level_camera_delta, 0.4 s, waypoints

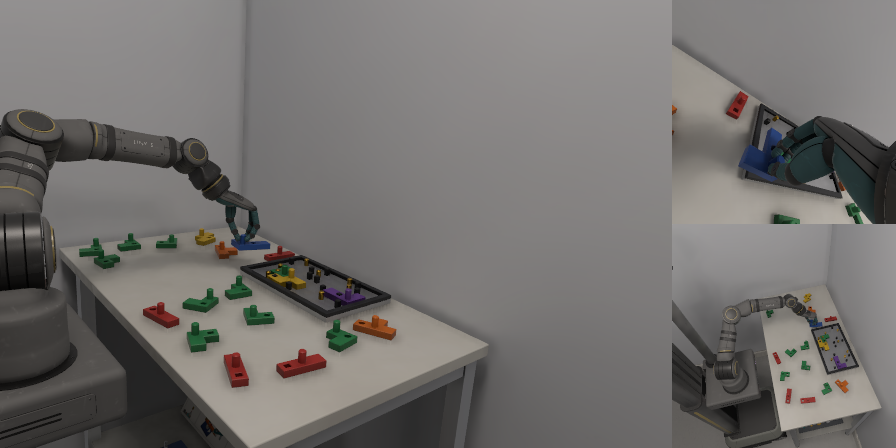R -190 341 1162, 7 100 2, 96 -7 26, 6, tips 13 29 105, 20 48 105, 5 48 106. Base. Camera 435, 2 25 97, 100 -7 0

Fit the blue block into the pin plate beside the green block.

R568517495501489500494t500506499i499498499m501496498
